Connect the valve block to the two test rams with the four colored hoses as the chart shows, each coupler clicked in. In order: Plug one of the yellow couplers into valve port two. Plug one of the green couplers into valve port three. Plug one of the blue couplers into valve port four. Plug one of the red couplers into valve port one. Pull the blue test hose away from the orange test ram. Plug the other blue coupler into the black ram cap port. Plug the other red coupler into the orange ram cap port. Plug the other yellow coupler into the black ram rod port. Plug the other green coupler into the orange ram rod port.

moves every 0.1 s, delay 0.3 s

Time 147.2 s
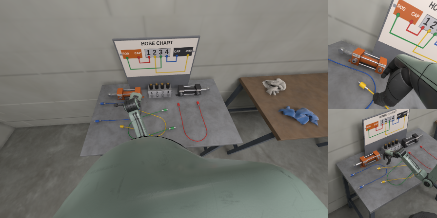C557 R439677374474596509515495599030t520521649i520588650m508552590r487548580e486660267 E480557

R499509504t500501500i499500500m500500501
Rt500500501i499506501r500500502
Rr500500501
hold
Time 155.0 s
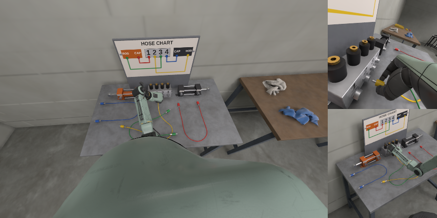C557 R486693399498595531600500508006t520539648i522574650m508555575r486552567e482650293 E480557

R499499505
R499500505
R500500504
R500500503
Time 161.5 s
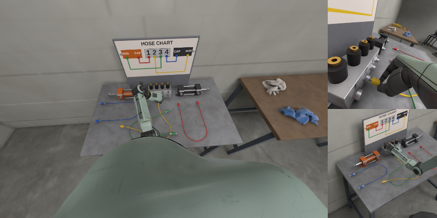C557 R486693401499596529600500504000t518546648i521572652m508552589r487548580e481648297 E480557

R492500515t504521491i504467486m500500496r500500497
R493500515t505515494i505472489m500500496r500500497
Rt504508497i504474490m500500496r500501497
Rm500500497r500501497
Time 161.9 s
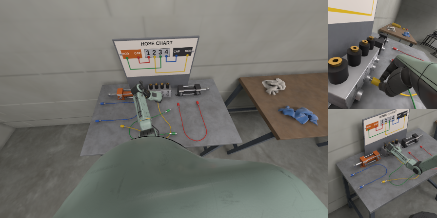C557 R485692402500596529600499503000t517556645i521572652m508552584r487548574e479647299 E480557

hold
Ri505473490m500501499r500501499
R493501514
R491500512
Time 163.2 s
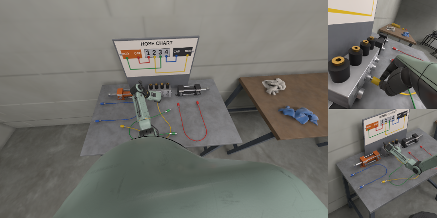C557 R484692402500596529600499502000t517557644i521575652m508554579r487550571e479647299 E480557

R500501511
R499503511
R497504511
R496505511
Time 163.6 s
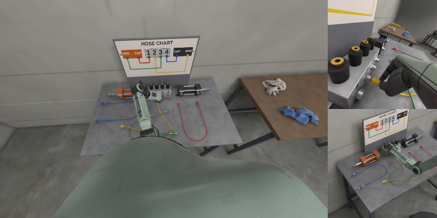C557 R485692401499596529600500503000t517555645i521573652m508554579r487550571e480647299 E480557

R494504510
R493502510
hold
hold
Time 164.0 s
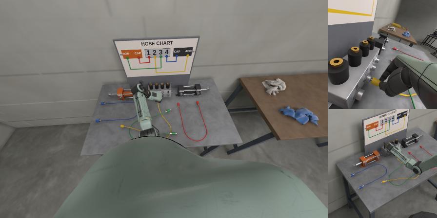C557 R485692402499596529600500503000t517555645i521572652m508554579r487550571e480647299 E480557

R491500511
R489499512
R489501512
R489503511t504503499i504478493
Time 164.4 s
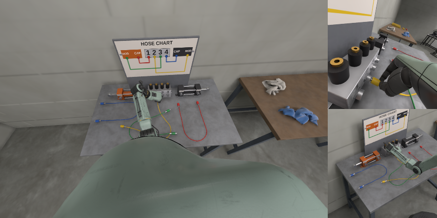C557 R485692401500596529600500503000t517555645i521573652m508554579r487550571e479647299 E480557

R490505511t503497501i503482495m500499501r500500501
R492506512t502494502i502485496m500499503r500500502
R495504512t502494503m500499504r500499503
R497502512r500499503
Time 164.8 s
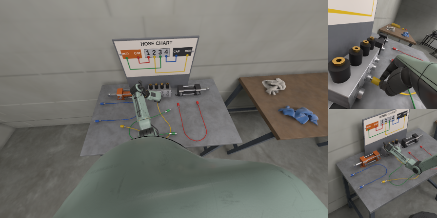C557 R483692402500596529600499502000t517557644i521575652m508554579r487550571e478646300 E480557

R500501512m500500502
R502500512
R501503508
R500506506
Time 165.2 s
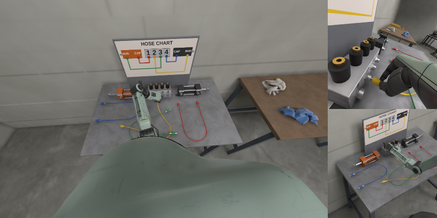C557 R484692402500596529600499503000t516554646i520575652m508552583r487549574e479646300 E480557

R498508506
R496509506
R494508506
R492506505
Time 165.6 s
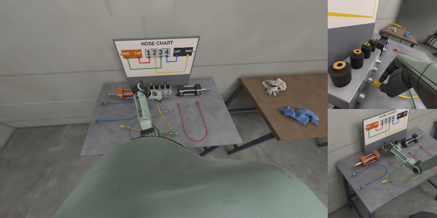C557 R486691403499595530600500504000t511550646i521570651m508552584r487549574e480647299 E480557

R492505505
hold
hold
R497506504
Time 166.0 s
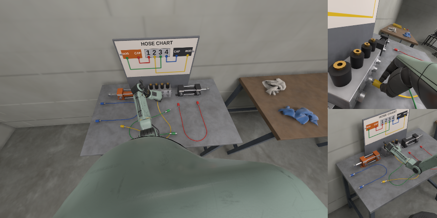C557 R485691403499595530600500504000t511551646i521572651m508552584r487549574e479646299 E480557

R499506502
R500506501
R501506501
hold
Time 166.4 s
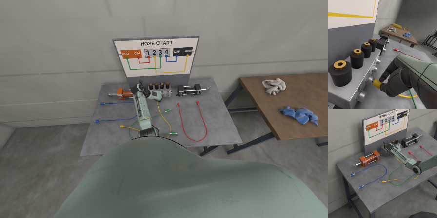C557 R485691403499595530600499504000t511551646i521572651m508552584r487549574e480647299 E480557

hold
R499506502
hold
Ri501491497m500500501r500500501
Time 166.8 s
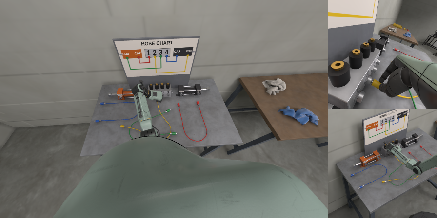C557 R486691402499595530600500505000t513550647i521569651m508552584r487549574e480647298 E480557

R499504501t507497500i501496498m500500502r500500502
R499503500t507489501i500505499m500500503r500500504
R499502501t506485502i499511500r500499504
R499501501t505484502i498512500m500500503
Rt504488501
R500501501t501496500i499503500m500500502r500500501
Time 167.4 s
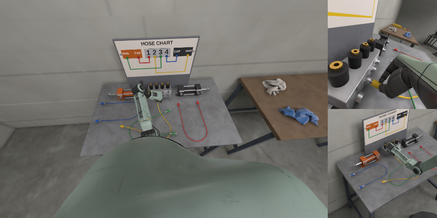C557 R486691401499595530600500505000t515547646i522568650m508552586r487549576e481648297 E480557

R499502502
R499503504t499502500
R499503506
R499503505
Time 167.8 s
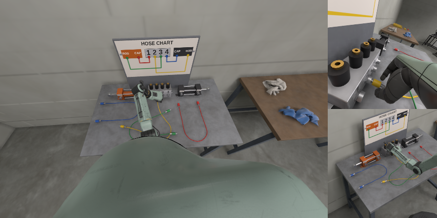C557 R486692402499595530600500505016t520531649i520580650m508552589r487548579e481647297 E480557

R499501503
R500500501
hold
hold
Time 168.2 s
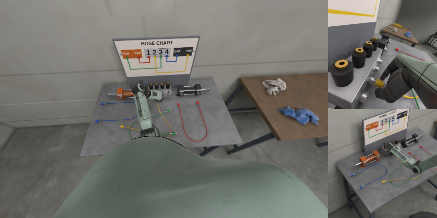C557 R486693404499595530600500505015t519532649i520580650m508552589r487548580e480646299 E480557

Rt500501500i500499500
Rt500504500i501496500
Rt500504500
Rt500504500i500495500
Rt500504500i500496500
Rt500504500i500496500
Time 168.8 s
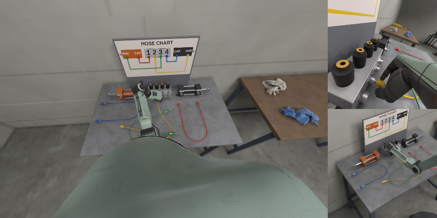C557 R486693404499595530600500505013t520534649i520579650m508552589r487548580e480646299 E480557

Rt500501500i500501500
Rt501509497i502489497m500500499r500500498
Rt502520493i504479492m500500496r500500496
Rt503528489i505470488
Rm500500496r500500496
Rm500500496r500500497
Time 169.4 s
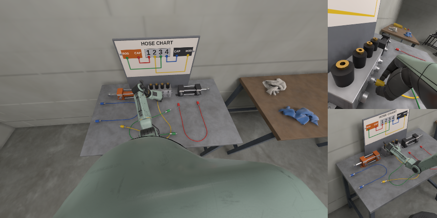C557 R486693404499595530600500505005t520539648i521574650m508553589r487548579e480646299 E480557

Ri497471487m500500496r500500497
Rt502526490i495471487m500500496r500501497
hold
Rt506527490i505472489m500500496r500501497
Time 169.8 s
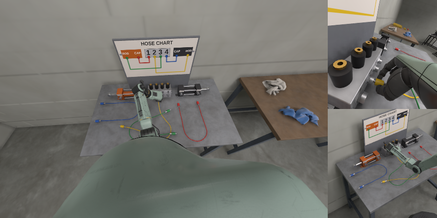C557 R486693404499595530600500504003t521541648i532573650m508553584r487548574e480646299 E480557

hold
R499500501t506527490m500500497r500501497
R498501503i505472488m500501498
R497500504
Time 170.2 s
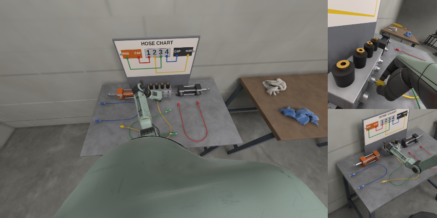C557 R486693404499595530600500505004t518540648i521573650m508553580r487549571e480646299 E480557

R495500506t506526490m500501499r500502499
R493499509
R493499510t506525490i498470486
R492499511
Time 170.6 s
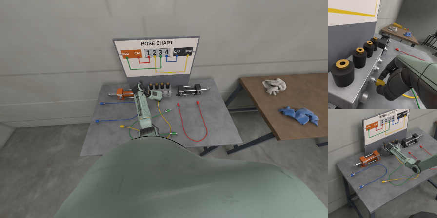C557 R486693404499596530600500504003t520541648i527574651m508554576r486550568e480646300 E480557

R492499512t505524490i499470487
hold
hold
hold
